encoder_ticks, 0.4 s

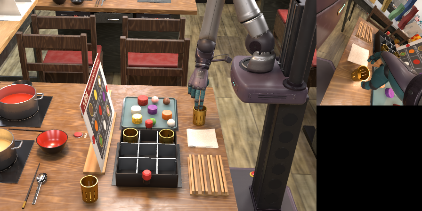R joints 30 32 12 143 -104 -32 12, 280 48 109, 0 0 -100, 26 97 0, 70, tips 15 5 124, 24 89 126, 7 89 125, -10 40 66, -21 39 60. Torso joints 699. Base. Camera 473 1589 1060, -1 -84 -54, -100 -1 3
2389,2411,2188,3678,860,1688,2182,70,15,5,124,24,89,126,7,89,125,-10,40,66,-21,39,60,699,0,0,2048

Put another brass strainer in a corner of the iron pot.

2393,2440,2190,3672,884,1703,2139,70,15,4,124,24,90,126,7,89,125,-10,40,66,-21,39,60,699,0,0,2048
